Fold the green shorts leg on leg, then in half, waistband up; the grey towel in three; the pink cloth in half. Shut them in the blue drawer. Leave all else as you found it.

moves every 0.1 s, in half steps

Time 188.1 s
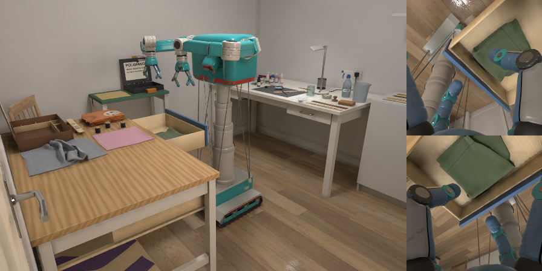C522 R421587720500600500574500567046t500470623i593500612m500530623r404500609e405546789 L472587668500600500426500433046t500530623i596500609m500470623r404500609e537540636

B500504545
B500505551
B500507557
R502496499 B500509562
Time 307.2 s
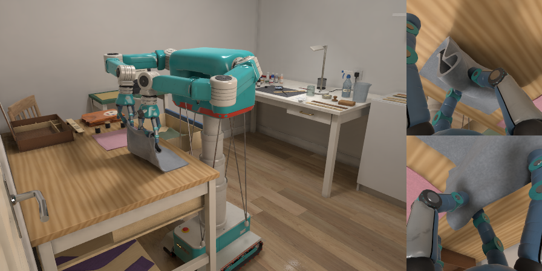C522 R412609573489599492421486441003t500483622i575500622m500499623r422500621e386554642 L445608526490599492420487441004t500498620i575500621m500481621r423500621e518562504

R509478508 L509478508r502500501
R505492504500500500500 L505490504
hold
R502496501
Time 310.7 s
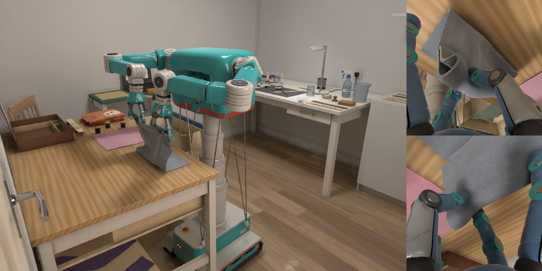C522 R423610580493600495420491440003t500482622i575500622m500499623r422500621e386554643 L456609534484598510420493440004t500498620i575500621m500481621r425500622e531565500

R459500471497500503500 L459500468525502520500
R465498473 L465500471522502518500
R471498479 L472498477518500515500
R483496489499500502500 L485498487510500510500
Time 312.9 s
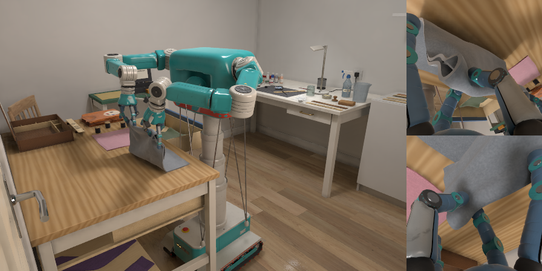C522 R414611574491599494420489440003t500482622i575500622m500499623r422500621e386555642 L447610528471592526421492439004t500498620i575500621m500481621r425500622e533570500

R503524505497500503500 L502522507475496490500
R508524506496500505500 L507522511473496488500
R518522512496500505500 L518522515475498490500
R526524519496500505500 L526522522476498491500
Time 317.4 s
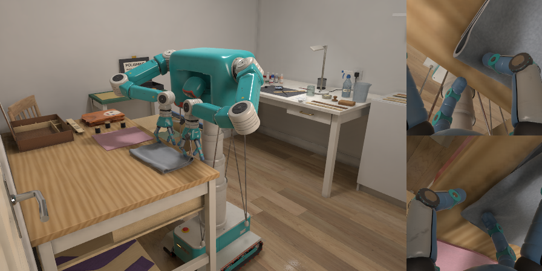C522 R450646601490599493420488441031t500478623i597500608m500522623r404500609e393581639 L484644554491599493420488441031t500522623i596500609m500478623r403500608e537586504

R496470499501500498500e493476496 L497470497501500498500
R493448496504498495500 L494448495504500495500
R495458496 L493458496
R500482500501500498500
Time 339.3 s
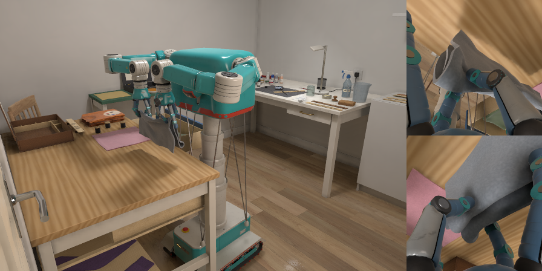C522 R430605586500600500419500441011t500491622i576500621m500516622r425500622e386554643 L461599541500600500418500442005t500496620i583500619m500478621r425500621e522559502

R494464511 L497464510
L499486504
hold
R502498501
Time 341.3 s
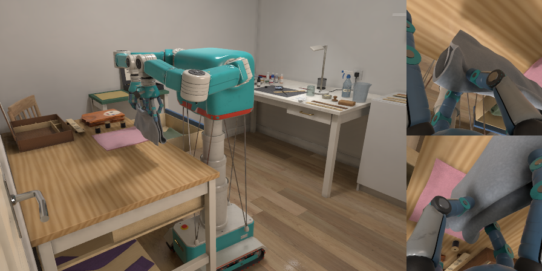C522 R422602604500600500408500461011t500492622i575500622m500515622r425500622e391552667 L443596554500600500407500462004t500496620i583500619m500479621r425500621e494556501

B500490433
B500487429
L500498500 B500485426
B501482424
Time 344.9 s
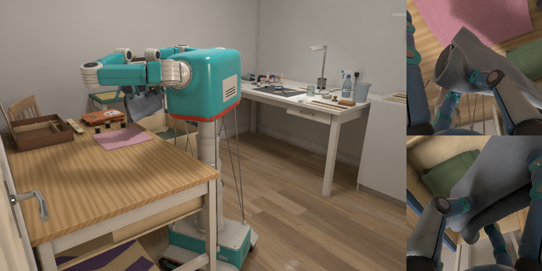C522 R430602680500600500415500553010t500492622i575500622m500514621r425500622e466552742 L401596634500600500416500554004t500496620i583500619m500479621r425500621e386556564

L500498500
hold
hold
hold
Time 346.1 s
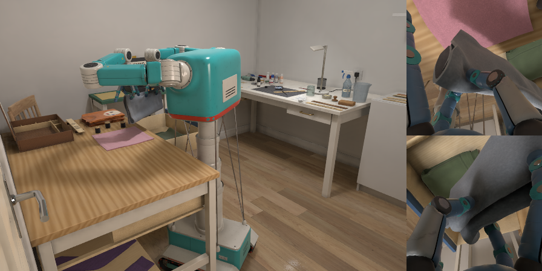C522 R430603680500600500415500553010t500492622i575500622m500514621r425500622e466552742 L401596634501600500416500554004t500496620i583500619m500479621r425500621e386556564

hold
hold
hold
hold
hold
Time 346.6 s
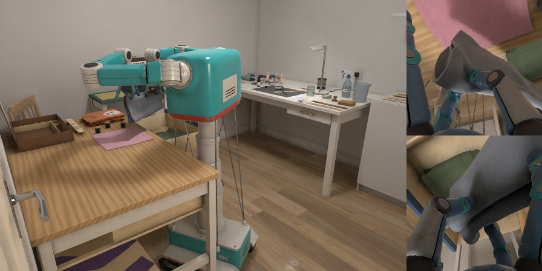C522 R430603680500600500415500553010t500492622i575500622m500514621r425500622e466552742 L401596634500600500416500554004t500496620i583500619m500479621r425500621e386556564

hold
hold
hold
hold
hold
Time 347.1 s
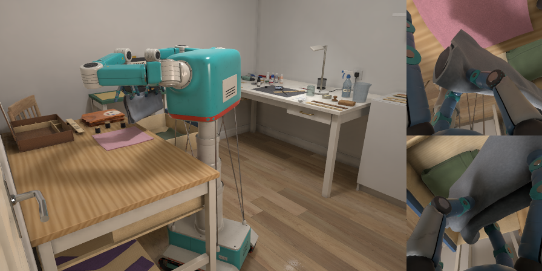C522 R430603680500600500415500553010t500492622i575500622m500514621r425500622e466552742 L401596634500600500416500554004t500496620i583500619m500479621r425500621e386556564

hold
hold
hold
hold
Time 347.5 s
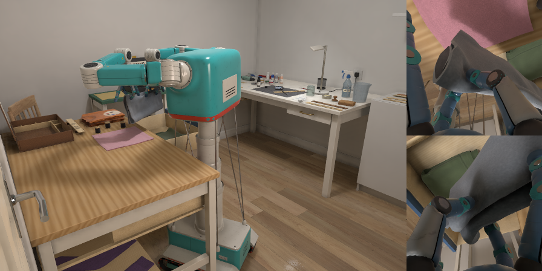C522 R430603680500600500415500553010t500492622i575500622m500514621r425500622e466552742 L401596634500600500416500554004t500496620i583500619m500479621r425500621e386556564

hold
hold
R495496507500496500500 L506496506500492500500
R490496515500492500500 L509496513500482500500
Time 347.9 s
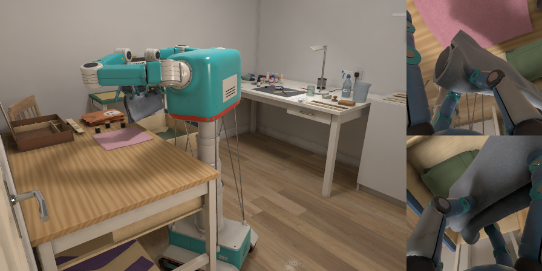C522 R429602680500600500415500552010t500492622i575500622m500514621r425500622e466552743 L401596634501600500415500553004t500496620i583500619m500479621r425500621e386556565

R486496521500490500500 L511496521500476500500
R484496522500488500500 L512496523500474500500
R483496523500486500500 L513496525500472500500
R479496525500486500500 L514496526501470502500
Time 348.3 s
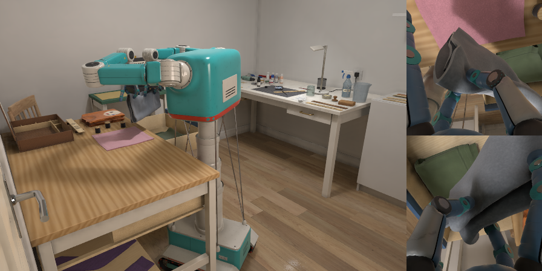C522 R425603685500600500410500543010t500491622i575500622m500514621r425500622e468552744 L403596639501600500406501534004t500496620i583500619m500479621r425500621e386556570

R478494527500484500500 L516496530501472502500
R479494529500482500500 L517496532500476500500
R478496530500480500500 L517496532500476500500
R476496531501480502500 L515498533500476500500
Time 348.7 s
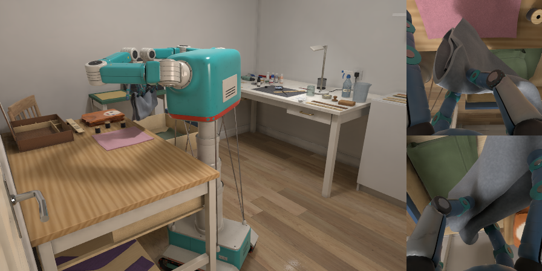C522 R420602691500600500405500531009t500491622i575500622m500514621r425500622e469553745 L406596646500600500401500515004t500496620i583500619m500479621r425500621e387556577

R475496534501478502500 L516500534500476500500
R475496534500478500500 L517500536500476500500
R474498536502478499500 L518500538500474500500
R473500535502476499500 L520502537500474500500
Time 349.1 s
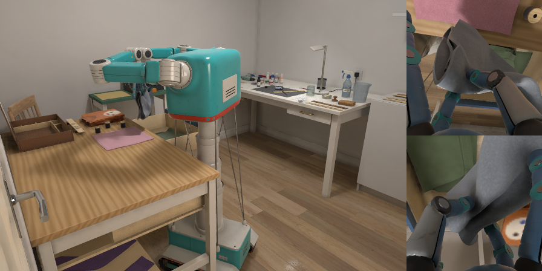C522 R415602698500600500402500518009t500491622i575500622m500514621r425500622e470553746 L409597653500600500400500499004t500496620i583500619m500479621r425500621e389556586

R473500535500476500500 L520504537501476502500
R473500535501476502500 L520502537501476502500
R472500537501476502500 L522502536503476501500
R473500535500476500500 L521504534504478503500
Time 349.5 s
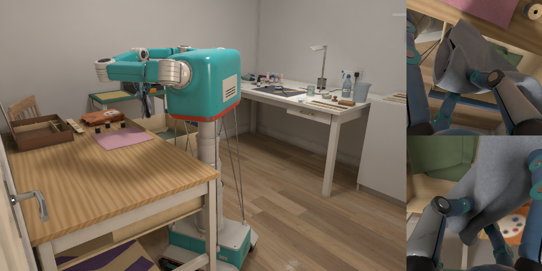C522 R408603707500600500400500498009t500491622i575500622m500514621r425500622e470553746 L413598662499600500402499479004t500496620i583500619m500479621r425500621e392556594

R475502534500476500500 L520506533505480504500
R475502534501476502500 L521506534503480505500
R477504533501474502500 L522506533502480504500
R478504530501472502500 L521506532504482503500
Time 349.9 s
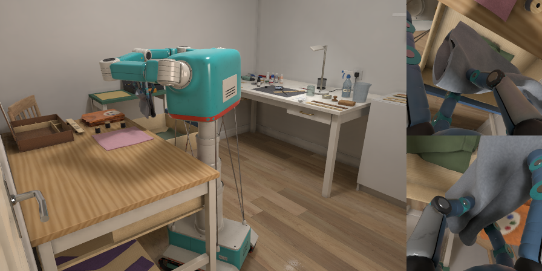C522 R403604714500600500402500483009t500491622i575500622m500514621r425500622e469554745 L417600669496600502406497466004t500496620i583500619m500479621r425500621e395556601

R478508527499470503500 L520506528504482503500
R478510527500470504500 L517506527504482503500
R480510526500472504500 L519508526502484504500
R484512525499474503500 L519508526502484504500
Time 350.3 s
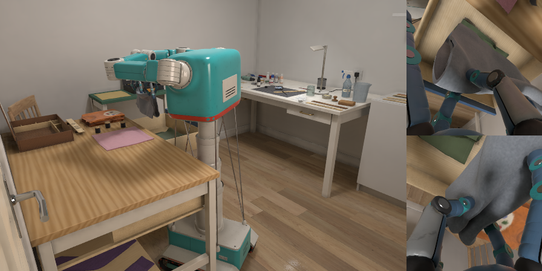C522 R398607720498600499408497462009t500491622i575500622m500514621r425500622e468556744 L420602675494600504412496453004t500496620i583500619m500479621r425500621e399556607

R484512522499476503500 L517506523502486504500
R485512519499478503500 L516506521504488503500
R486510516499480503500 L514506518503488501500
R490508515499484503500 L512504514501490502500
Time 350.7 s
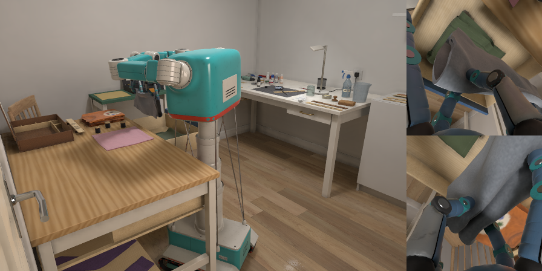C522 R394610725496600497416495445009t500491622i575500622m500514621r425500622e467558743 L424604681491600504418495444004t500496620i583500619m500479621r425500621e402557612

R494502510501490502500 L509500509501494502500
L505498502
hold
hold
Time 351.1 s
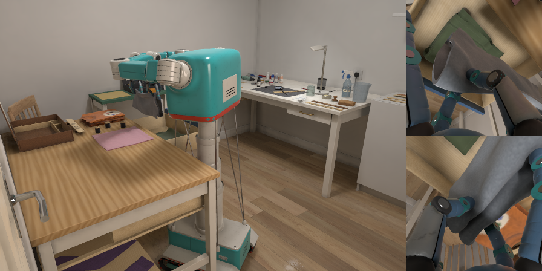C522 R393611726496600497419495441009t500491622i576500621m500514621r425500622e466558743 L424605682490599504419495441004t500496620i583500619m500479621r425500621e403557613

hold
R500500500 L504500498
R500512500e500530500 L503512496e498510501
R503528501e500560500 L503528496e496524500
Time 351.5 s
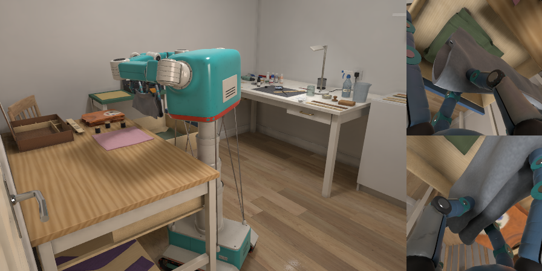C522 R393612726496600497419495441009t500491622i577500621m500514621r425500622e466560743 L425606682490599505419495441004t500496620i583500619m500479621r425500621e403558613

R503546501e499578498 L503542496e496534500
R500548500e498576496 L502548499e496536502
R500546500e498570496 L503546496e496536502
R503536501e497560499 L503536496e496534502
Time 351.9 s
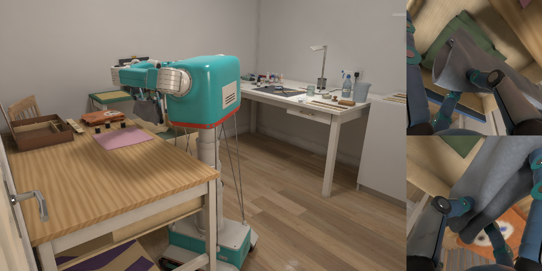C522 R393622726496600497419495441009t500491622i576500621m500514621r425500622e466576742 L424616682490599504419495441004t500496620i583500619m500479621r425500621e402566613

R503534501e497556499 L504532498e496532502
R501534502e497556499 L504534498e496532502
R500532500e496556497 L503532496e496530502
R502522499e496552497 L504524495e496524500
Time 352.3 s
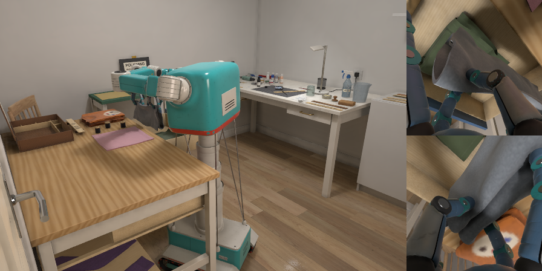C522 R393631726496600497419495441009t500491622i577500621m500514621r425500622e466589742 L424625682490599504419495441004t500496620i583500619m500479621r425500621e401572613

Re496536497 Le498510501
hold
L503494496
hold
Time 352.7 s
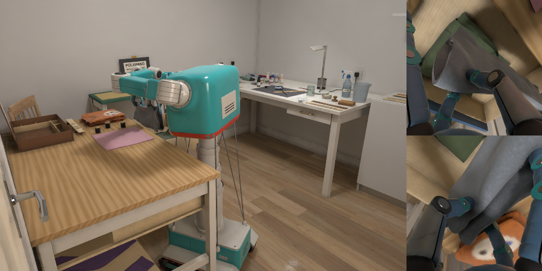C522 R393632726496600497419495441009t500491622i577500621m500514621r425500622e465593742 L425626682490599505419495441004t500496620i583500619m500479621r425500621e401574613

hold
hold
hold
hold
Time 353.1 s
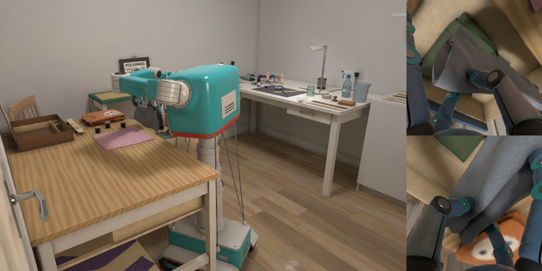C522 R393632726496600497419495441009t500491622i577500621m500514621r425500622e465593741 L425626682490599505419495441004t500496620i583500619m500479621r425500621e401574613

hold
hold
hold
hold
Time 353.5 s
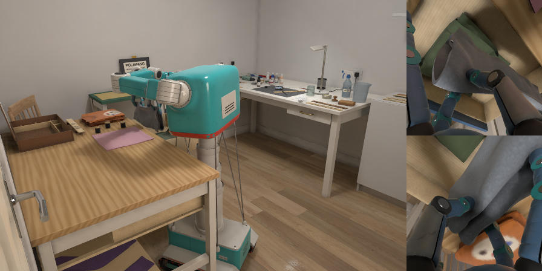C522 R393632726496600497419495441009t500491622i577500621m500514621r425500622e465593741 L425626682490599505419495441004t500496620i583500619m500479621r425500621e401574613

hold
hold
hold
hold
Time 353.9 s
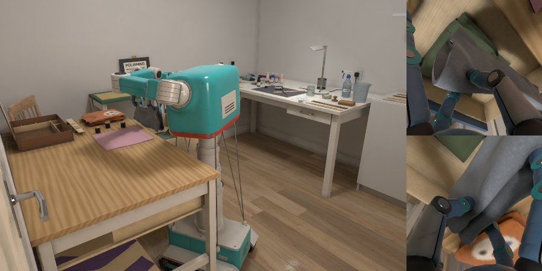C522 R393632726496600497419495441009t500491622i577500621m500514621r425500622e465593741 L425626682490599505419495441004t500496620i583500619m500479621r425500621e401574613

hold
R498504501 L499504494499502498500
R497512499 L495514491
R496518497 L492520489501502497500
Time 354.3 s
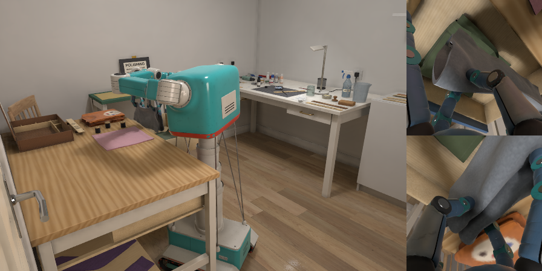C522 R393634726496600497419495441009t500491622i577500621m500514621r425500622e465594741 L424628682491599504419495441004t500496620i583500619m500479621r425500621e400575613

R497520499 L492522489503502496500
R497524499 L492526489503502496500
R496526497501502502500 L493528488502500495500
R496528497 L494532489
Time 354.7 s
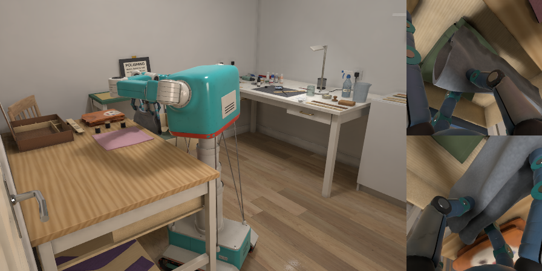C522 R392639726496600497419495441009t500491622i577500621m500514621r425500622e465596740 L422633680493600506419498442004t500496620i583500619m500479621r425500621e398579609

R497530499 L494534489501502497500
R497532499 L497538490
R497536499 L498540492
R497536499 L499542494
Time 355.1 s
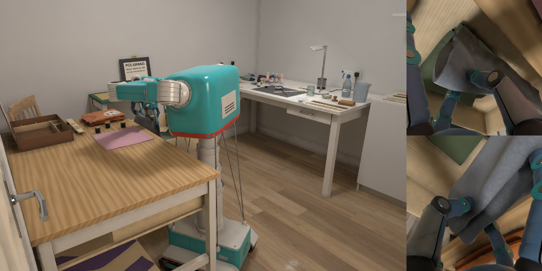C522 R391647725496600497419495442009t500491622i577500621m500514621r425500622e465600739 L420642679495600507419500442004t500496620i583500619m500479621r425500621e397584608

R498536501 L503542496
R501534502501500502500 L510540502501502497500
R505534504499500503500 L520536508503502496500
R516530512498500505500 L527532513504500495500m500517492
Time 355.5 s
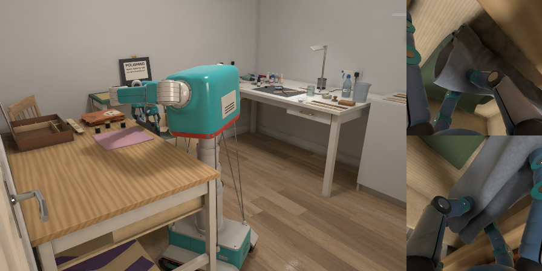C522 R391655725495600496419494442009t500491622i577500621m500514621r425500622e466604738 L421651680496600508418501442003t500496620i583500619m500479621r425500621e399589608

R524526519497500506500 L532528517505502493500
R527524522497502506500 L535526520504502491500
R527524522496502509500 L538524520506502490500
R527522522496500509500 L537524519508502489500
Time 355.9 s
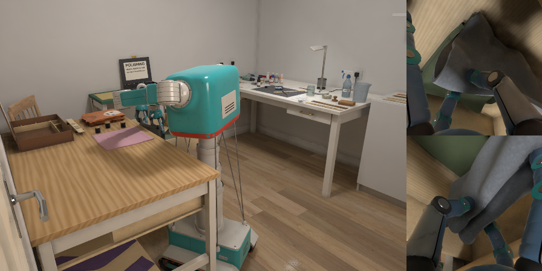C522 R396661729490599493419488442009t500492622i577500621m500514621r425500622e473609743 L427657684501599511419508443003t500496620i583500619m500479621r425500621e402594611

R527520522495500507500 L537526519508502489500
R526520520495502507500 L534526518508502489500
R526522520496502509500 L534528516508502489500
R525520521496500509500 L534526516508504489500
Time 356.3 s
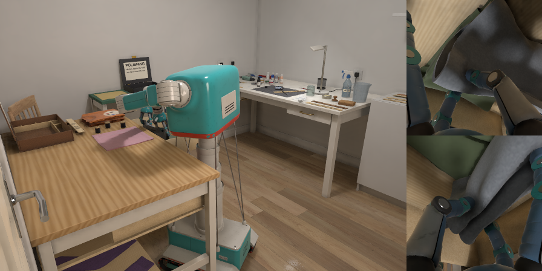C522 R402667733485598489420482443009t500492622i577500621m500514622r425500622e482613747 L434664689509598517419517444003t500496620i583500619m500479621r425500621e405600612

R522520520497500506500 L534524516508504489500
R521518518497502506500 L531522515508502489500
R520518516496502509500 L531522515506502490500t500489493
R521516518496502509500 L532520513507502492500
